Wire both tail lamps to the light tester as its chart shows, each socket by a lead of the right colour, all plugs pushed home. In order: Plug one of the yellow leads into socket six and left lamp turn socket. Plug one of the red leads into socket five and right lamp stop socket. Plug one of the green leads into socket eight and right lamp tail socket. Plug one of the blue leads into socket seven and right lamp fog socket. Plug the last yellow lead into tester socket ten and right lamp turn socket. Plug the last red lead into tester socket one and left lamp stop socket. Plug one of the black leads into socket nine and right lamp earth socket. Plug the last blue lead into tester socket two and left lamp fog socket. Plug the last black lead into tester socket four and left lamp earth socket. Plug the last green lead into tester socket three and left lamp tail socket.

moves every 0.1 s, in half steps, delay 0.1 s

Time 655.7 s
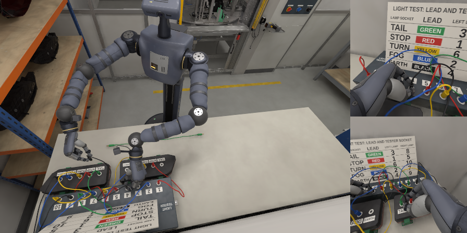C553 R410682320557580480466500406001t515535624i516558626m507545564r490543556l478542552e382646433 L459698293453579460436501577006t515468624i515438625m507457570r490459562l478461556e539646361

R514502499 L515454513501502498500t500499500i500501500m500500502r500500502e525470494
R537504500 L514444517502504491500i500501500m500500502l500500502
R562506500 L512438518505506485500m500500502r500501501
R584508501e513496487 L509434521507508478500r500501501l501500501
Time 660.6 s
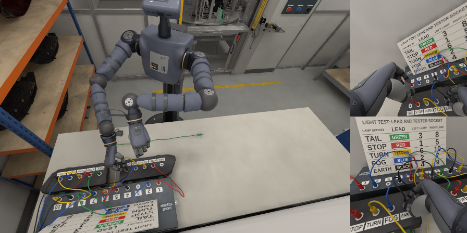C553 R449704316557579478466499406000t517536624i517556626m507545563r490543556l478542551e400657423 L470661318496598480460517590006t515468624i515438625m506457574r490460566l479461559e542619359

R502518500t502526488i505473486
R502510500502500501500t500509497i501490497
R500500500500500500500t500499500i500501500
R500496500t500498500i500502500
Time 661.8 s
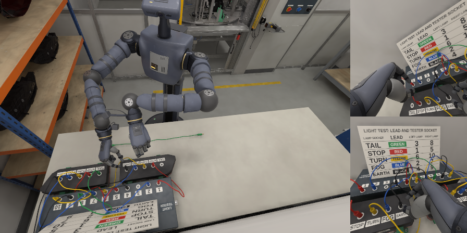C553 R443693320553582480466499406007t516531624i515562626m507543568r490541561l478540554e393652425 L471662320501598481464518591006t515468624i515438625m506457574r490460566l479461559e542618359

R447468562511500530500t499500500m500500502r500500502l500500503 L516514542505514476500
R442476567512500532500t499500500m499500502l500500502 L513524538505514476500e492488502
R440480569512500534500m499500502r500500502 L512532532503512477500e486480503
R438482570514500534500m500500502r500500502l501500501 L511536528503512477500e484478504
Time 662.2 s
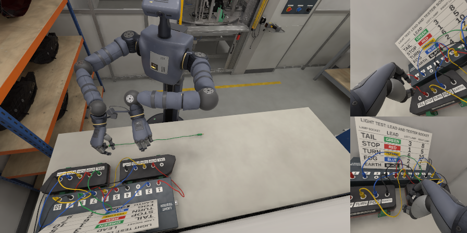C553 R431687334533593486466498406006t515531624i515562626m506544571r490541563l478540558e382642432 L475666329516597483476521595006t515468624i515438625m506457574r490460566l479461559e542616360

R438482570514500534500m500500502r500500502l501500501 L510536526505512478500e481478505
R438482570514500536500m500500502 L508536527503512479500e479476505
R438484570514502536500r500499501l500499501 L510538526503512479500e475480506
R442484567512502534500r500499501 L510534526503512479500e476492503
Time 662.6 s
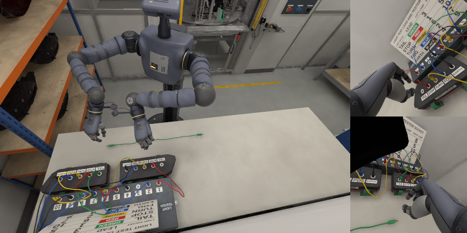C553 R416683350508600495465498406006t515531624i515562626m506543573r490541565l479540559e374633440 L478674334531594483488522597006t515468624i515438625m506457574r490460566l479461559e538611361

R448486561511500530500 L510532524504510481500e482504500
R461490546509500522500 L506524517503508487500
R476494528507500515500 L505516511502504491500
R489498513 L503508505501502496500
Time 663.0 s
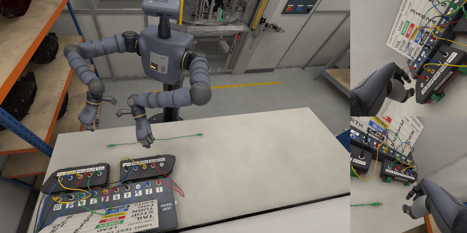C553 R405680362488599501465497406006t515531624i515562626m506543574r490540566l478539560e369628447 L480680339541589482498520598006t515468624i515438625m506457574r490460566l479461559e534611361

hold
hold
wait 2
B500500501
B499500508
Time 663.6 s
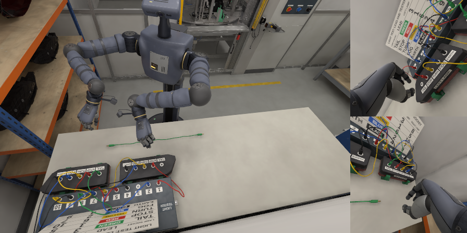C553 R404680363486599503465498406006t515531624i515562626m506543574r490540566l478539560e369627448 L480680339542589482499520598006t515468624i515438625m506457574r490460566l479461559e534611361

B498500520
B496500535
R506498499 L506500499 B495500548
B493500558
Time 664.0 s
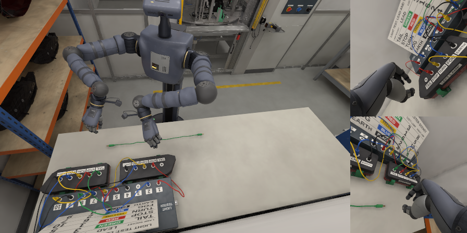C553 R414680357487599502472498404006t515531624i515562626m506543574r490540566l478539560e371627441 L491680339543589486491520598006t515468624i515438625m506457574r490460566l479461559e541611364

L504500501 B492500566
R502500501 B492500570
B492499572
R500500500 B492499570
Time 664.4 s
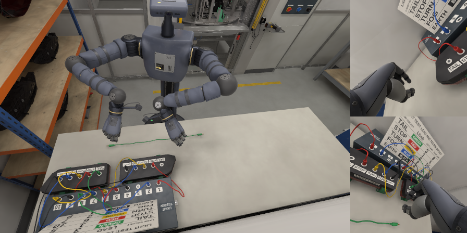C553 R443680345486599499493498400006t515531624i515562626m506543574r490540566l478539560e383627420 L522680344545589495472520594006t515468624i515438625m506457574r490460566l479461559e564611378

B493499565
B494500557
B495500547
R496500501 B496500534
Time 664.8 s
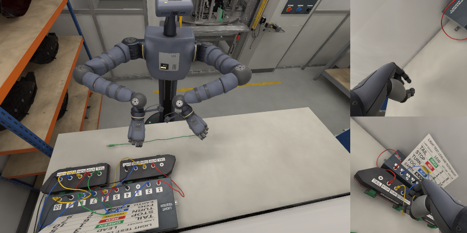C553 R471680340486599496512498401006t515531624i515562626m506543574r490540566l478539560e398627401 L549680354545589503454520587006t515468624i515438625m506457574r490460566l479461559e585611396

B498500521
R496500499 L496500499
R496500499500500500500 L495500497
hold
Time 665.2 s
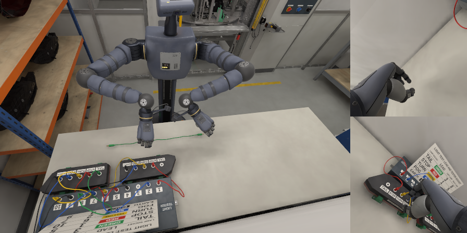C553 R479680340487599495517498401006t515531624i515562626m506543574r490540566l478539560e405627395 L556680358545589506450520584006t515468624i515438625m506457574r490460566l479461559e591611403

R498500500
hold
hold
hold
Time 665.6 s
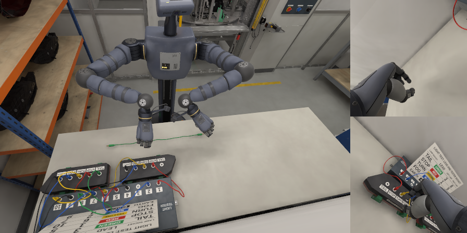C553 R478680340487599495517498401006t515531624i515562626m506543574r490540566l478539560e404627395 L555680358545589506450520584006t515468624i515438625m506457574r490460566l479461559e591611403

hold
R485506506499500506500 L499506506503502497500
R468512512497500513500 L499512515504504493500
R447520518495500522500 L496520526509508488500
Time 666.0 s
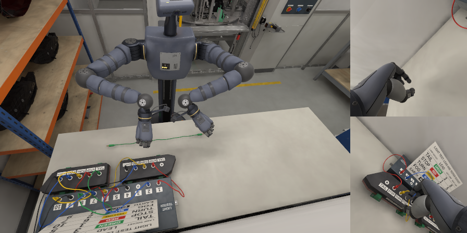C553 R476681340483598495517498401006t515531624i515562626m506543574r490540566l478539560e404627396 L556681358547588507451520585006t515468624i515438625m506457574r490460566l479461559e591612403

R426528525495500530500 L493526532513512485500
R412534529494502536500 L494532538516514482500
R408536529493502539500e470502519 L495536540516514480500
R411536531493500539500e470500521 L495536540516514480500e462502486
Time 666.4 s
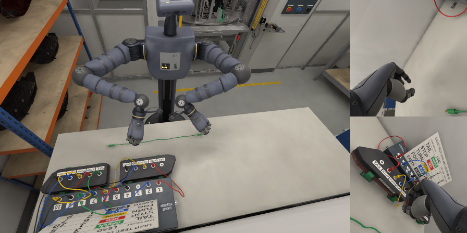C553 R458687346461592491517497401006t515531624i515562626m506543574r490540566l478539560e398628400 L555687366558581510461516591006t515468624i515438625m506457574r490460566l479461559e587614401

R409536531493500539500e470504523 L495536540516514480500e460504487
R406538530493502539500e472510521 L495536540516514480500
R408538529492502537500 L495536540516514480500
R414540528494502536500 L494538538516512480500
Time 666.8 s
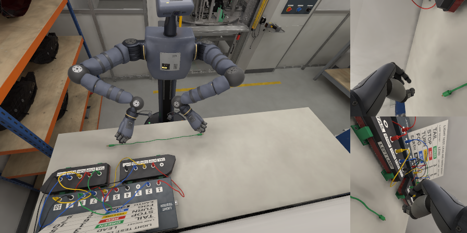C553 R437695352436576486517496402006t515531624i515562626m506543574r490540566l478539560e391629405 L554695375571569512474511596006t515468624i515438625m506457574r490460566l479461559e580616398

R422544526496502534500 L496542534514510482500
R443552519495500524500 L498550525509508488500
R466556512497500515500e504524499 L500556516506506492500e476538493
R485548506e510516491 L500548508e482530492
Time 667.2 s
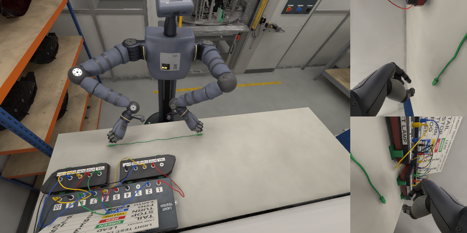C553 R421705358422560484517496402006t515531624i515562626m506543574r490540566l478539560e387634409 L554704381580559512482505598006t515468624i515438625m506457574r490460566l479461559e573624396

R496534501 L500534500
R500518500500500500500 L500516500
L500504500
hold
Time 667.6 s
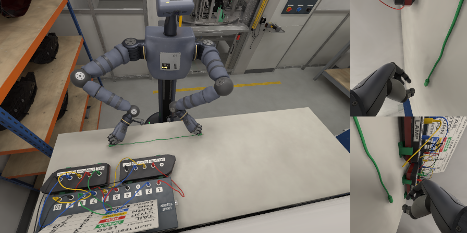C553 R420711358421559484517497402006t515531624i515562626m506543574r490540566l478539560e389637407 L554711382580558512482504598006t515468624i515438625m506457574r490460566l479461559e570629395

hold
R502512501 L502514501
R502528501 L502528501
R500542502500498500500 L500542500
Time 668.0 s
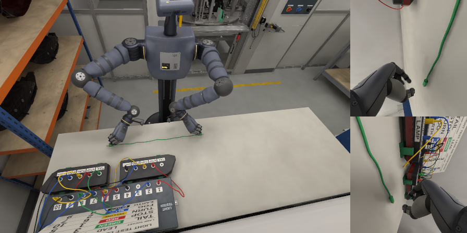C553 R420713358421559484517497402006t515531624i515562626m506543574r490540566l478539560e389638407 L554713382580559512482504598006t515468624i515438625m506457574r490460566l479461559e570630395

R500548502 L500548500
R500546502 L500544500
R500538502 L500536500
R500524502e511510493 L500526502e490514500
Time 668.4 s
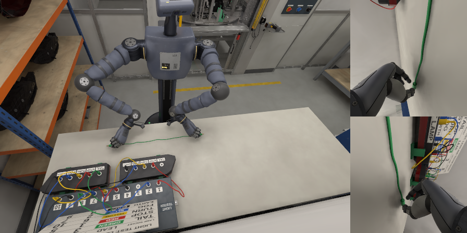C553 R420722358421559483518497402006t515531624i515562626m506543574r490540566l478539560e392644406 L554722382580558512482504598006t515468624i515438625m506457574r490460566l479461559e568637395

R500514500 L500514502
L500506500
Rt502500500
Lt503501500
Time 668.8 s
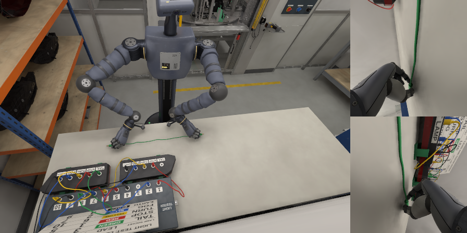C553 R420725358421559483518496402006t513532624i515562626m506543574r490540566l478539560e393645405 L554725382580558512482504598006t513468624i515438625m506457574r490460566l479461559e567639395

Rt502504500i501495499 Lt502497500i500504500
Ri501494500
Rt502505500 Lt502496500i501505500
Rt501505500i501493499 Lt502496501i501506500
Rt501502499i501494498 Lt502496500i501507499
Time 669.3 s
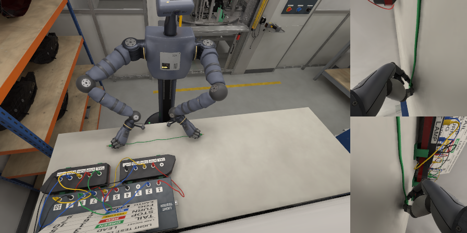C553 R420724358421559483518496402002t514534625i515560627m506543574r490540566l478539560e393645405 L554724382580558512482505598003t514466624i515439626m506457574r490460566l479461559e567639395

Rt502506498i502490497m500500499r500500499l501500499 Lt502498499i501505498
Rt503511496i503485495m500500497r500500497l501500497 Lt502494497i502510496m500500499r500500499l500500499
Rt502512496i503484494 Lt503489496i503514495m500500497r500500497l500500497
Rt502512496m500500497r500500497l501500497 Lt503488496i503515495
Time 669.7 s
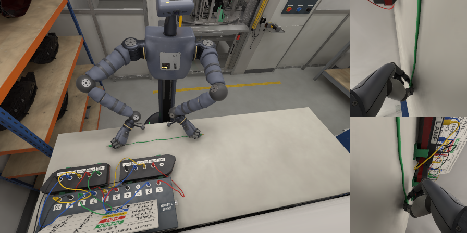C553 R420724358421559483518496402000t514536624i516559626m506543572r490540564l479539558e393645405 L554724382580558512482505598001t514464624i516440626m506456574r490460565l479461559e567639395

Rm500500497r500500497l501501497 Lt502489497m500500497r500500497l501499497
Rm500500497 Lt502490497m500500497r500500497
Rm500500497r500500497l500500498 Lm500500497l501499498
Rm500500497l500500498 Lm500500497r500500497l500500498
Rt502513496i503482494m500500497r500501497l500500498 Lt502488496i503517494m500500497l500500498
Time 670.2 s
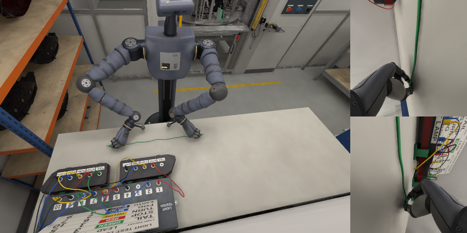C553 R420724358421559483518496402000t514536624i516559626m506544568r490540560l479540554e393645405 L554724382580558511482505598000t514463624i516440626m507456569r490460561l479460555e567639395

R500502502t502515495i503481493m500500497l500501498 L501502504t502487495i503519493m500500497r500499497l500500498
R500494502m500500497 L499494502t502486495m500500497l500499498
R501480504i503481492m500501498r500501499l500501499 L498480500m500500497
R504462501500500498500t502514496i503484494m500501498l500501499 L496462499500500502500t502487496i503515495r500499499l500499499
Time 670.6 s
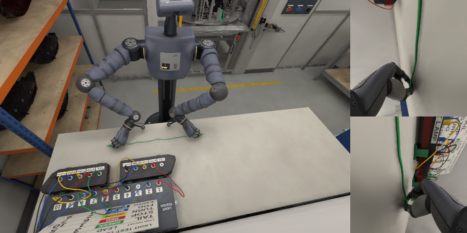C553 R420724358421559483518497402000t514536624i516558626m506544564r490541557l479540552e393645405 L554724382580559512483504598000t514464624i516442626m507456565r490459557l479459552e567639395

R508446498497504495500t502509497i502489496r499501499 L493446497500500508500t502492498i502510497m500499498l500499499
R509438494495508489500t502508498i502492498r499501499e485470507 L491438496497498515500t501494498i501508497r499499499
R510434490494512481500i501492497e482466510 L490434492495498524500m500499500r499499499
R511432485490516474500m500500501r500501500e477468516 L490432490493500530500
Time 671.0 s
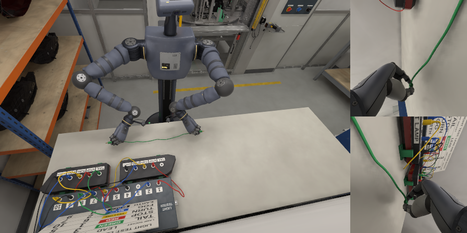C553 R422712357424564485514493401002t514535624i516558626m506545562r490542556l478541551e390640407 L552712381575565511482504598002t514465624i516442626m507455563r490458556l478458551e572630395

R510432483487516472500e479476517 L490430490492500535500t501492498i501507498r500499500
R509432484487516472500e481476517 L490430490492498537500
R509432486489518470500e483476516 L490432490494498536500
R510432483489518470500e487476513 L489434488494498536500
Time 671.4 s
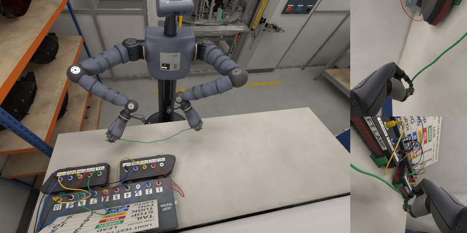C553 R425697354438577487499482402002t515534625i516557626m506545563r490543556l478541551e385634411 L549697379555583507480504598002t514465624i516442626m507455563r490457556l478458551e585618400

R514438480487518472500 L489438486494500534500
R517444476487518472500 L486444485494500534500
R521454466487518470500 L481456480493498532500e539482528
R529466456487516470500 L476466477492498528500
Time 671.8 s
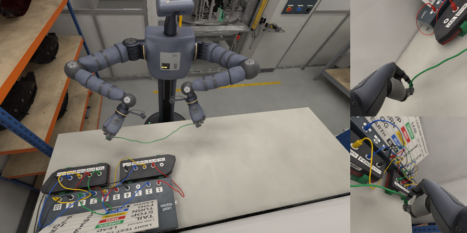C553 R429684349455588486480475405002t515534625i516557626m506545563r490543556l478541551e383629412 L545684375531595503478503598002t514465624i516442626m507455563r490457556l478458551e599611407

R534474451487516470500 L471474474494500528500
R535478449489516470500 L469480472496500528500
R537480448489518470500e527498473 L469480472494498526500
R538480450487518470500e529498475 L469480472494498526500
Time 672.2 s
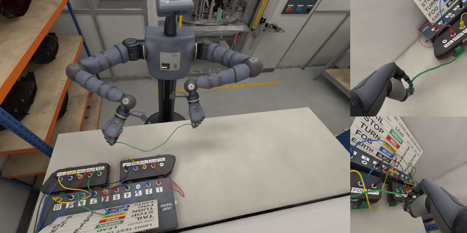C553 R437679338474595483463473411002t515534625i516557626m506545563r490543556l478541551e387629408 L537679369510599500477503597002t514465624i516442626m507455563r490457556l478458551e603610410

R538482450487516470500e530504477 L469482474494500528500
R538486450487516470500t500510497e530506477 L469488472494500528500
R537492448487518470500t500509497i501492498 L467496471494500528500
R539498448487518470500t501510497 L464500469494498528500
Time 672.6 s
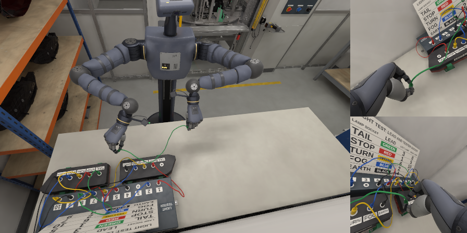C553 R446676326493597475445476420002t514534624i516557626m506545563r490543556l478541551e394630403 L529676363490599495476502597002t514465624i516442626m507455563r490457556l478458551e605613411

R539504448487518470500t501511496i502489496 L464504469494498528500
R539506448487518470500t501512496i502486495 L464506469492500528500l500501501e503524497
R539506448487516470500t501510497i502488496m500500499 L465508471492500528500t501492498i501509497
R539504448485516471500t502513496i502488496 L464508469492498528500t502490497i502511496
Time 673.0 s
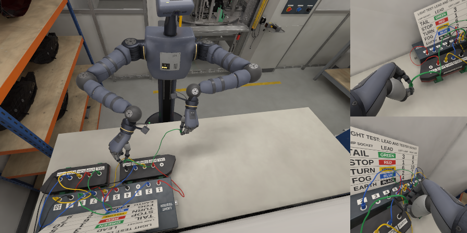C553 R455676314511593466430483431001t514535624i516557626m506545563r490543556l478541551e402634397 L521677356469595491475501597002t514465624i516442626m507455563r490457556l478458551e605618410

R540506450485518471500t502514495i502486495 L464508469494498528500t502488497i502512496l501500500
R538508450487518470500t503516494i503484494e539516483 L466508467494500528500t502490497i502510497
R536514453489516472500t502517494i503482493r500501499 L470510466494500526500t502488496i502512496l500499499
R531522458490514476500 L475512463495500522500t502487495i502514495r500500499
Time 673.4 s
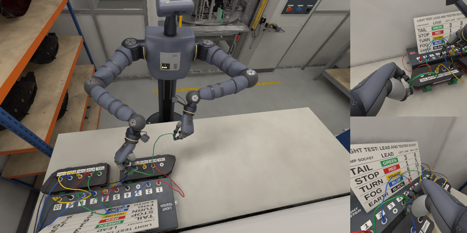C553 R464678302526585455419494442001t514536624i516557626m507545563r490543556l478541551e410638393 L512678349450586487474500597001t514465624i516442626m507455563r490457556l478459551e605626409

R521540468492508483500 L486514458495500515500t502485495i502516494e490522494
R512554479494504491500t503517494 L494516456496498509500t503484494i503517493m500500499
R504554491 L500512465
R501546496t503514495i503485494 L503508477t502489497i502512496
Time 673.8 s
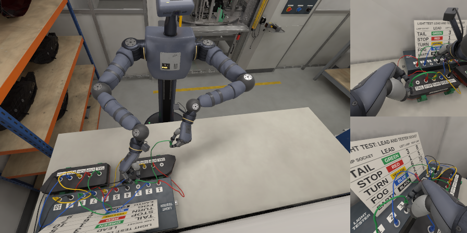C553 R469687295533580449415500447000t514536624i516557626m507545563r490543556l478541551e418644391 L509681340442580484474500596001t514464624i517442626m507455563r490457556l478458551e602631407

R500528500t502509498i502489497l500501500 L504502489500500500500t502493498i500507498
R500514502t502507498i502491497 Lm500500501
R500506502m500500501 Lr500500501l501501501
Ri501490497r500499501l501499501
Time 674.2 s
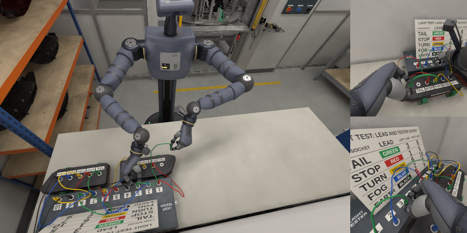C553 R469693295532580449415500447002t515534624i517557626m507545563r490544556l478542551e419648391 L509682337442580485474500596001t514465624i516442626m507455563r490457556l478458551e601632407

Rt501509498
R500498500
hold
hold
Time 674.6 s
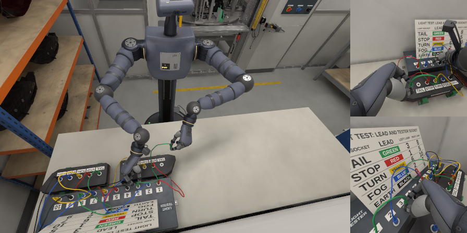C553 R469693295532580449415500447002t514534625i516557626m507545563r490542557l479541551e419648391 L509682337442580484474500596001t514465624i516441626m507455563r490457557l478459552e601632407

R500502500
R500506500
R499512502
R499514502
R498512500e501496498
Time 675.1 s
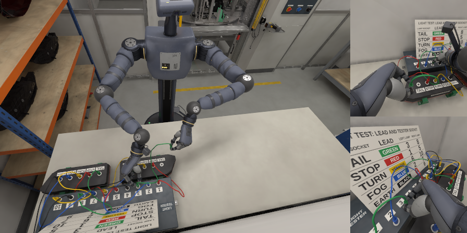C553 R469694295532580449415500447002t514534625i516557626m507545563r490542557l479541551e419649391 L509682337442580484474500596001t514465624i516441626m507455563r490457557l478459552e601632407

R500508500e501494498
R500504500e502502500
hold
Rt501512497i502488496
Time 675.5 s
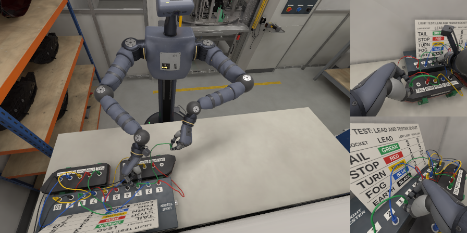C553 R469696295532580449415500447002t515534625i516557626m507545563r490542557l479541551e419648391 L509682337442580484474500596001t514465624i516441626m507455563r490457557l478459552e601632407

Rt501513496i502486495r500501499l500501500
Rt502518494i503482493
R500506500t503527488i505473487r499500500
R500508500t505537482i508464480
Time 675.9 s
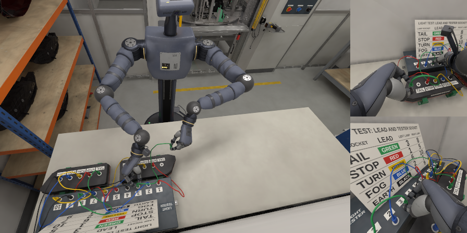C553 R469696295532580449415500447001t515535625i516556626m507545563r490543556l478542551e420649391 L509682337442580484474500596001t514465624i516441626m507455563r490457557l478459552e601632407

R500510500t505536482i508464479
R498512500r500500499
Rt505536482i508464479m500500499
R500510500
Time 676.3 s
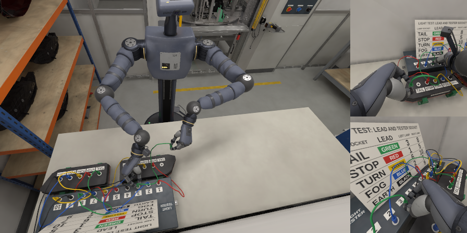C553 R469697295532579448415500447000t515536624i516556626m507545563r489543557l478542551e420649391 L509682338442580484474500596001t514465624i516441626m507455563r490457557l478459552e601632407

hold
hold
hold
R500510500
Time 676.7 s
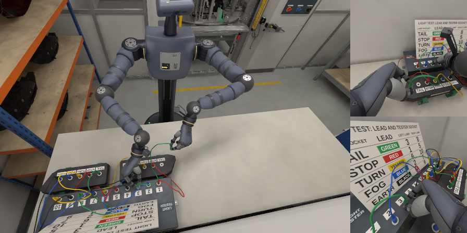C553 R469697295532579449415500447000t515536624i516556626m507545563r490543556l478542551e420649391 L509682337442580484474500596001t514465624i516441626m507455563r490457557l478459552e601632407

R500514502
R500520502
R500526500
R500530500
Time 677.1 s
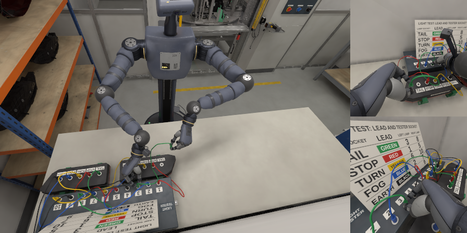C553 R469698295532579448415500447000t515536624i516556626m507545563r490543556l478542551e420650392 L509682338442580484474500596001t514465624i516441626m507455563r490457557l478459552e601632407

R502534500
R502536500
R502532500
hold
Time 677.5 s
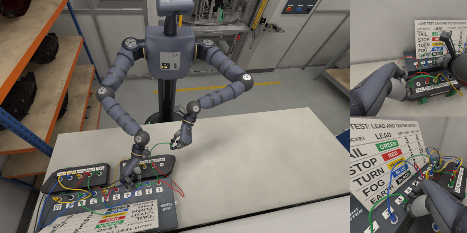C553 R468699295532579447415499447000t516536624i516556626m507545563r490543556l478542551e420651392 L509681338442580484474500596001t514465624i516441626m507455563r490457557l478459552e601632407

R501532498
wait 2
R501528498
R502520500
R502512500502500500500t502527488i505473486m500500502r500499502l501499501
R500502500500500500500t500510496i501491495m500499505r500499504l500499503
